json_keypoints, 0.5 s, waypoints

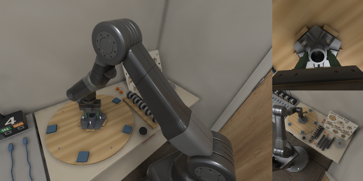R 558 287 40, 0 0 -100, -38 -93 0, 55. Base. Camera 14 311 641, 69 -39 -61, -43 -90 9
{"arm": {"points": [558.2, 286.4, 159.8, 572.1, 321.6, 39.9, 543.5, 252.0, 39.7]}, "base": [0.0, 0.0, 0.000]}

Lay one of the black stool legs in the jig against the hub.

{"arm": {"points": [557.6, 286.1, 171.7, 573.1, 324.2, 51.8, 541.8, 248.4, 51.7]}, "base": [0.0, -0.1, 0.000]}
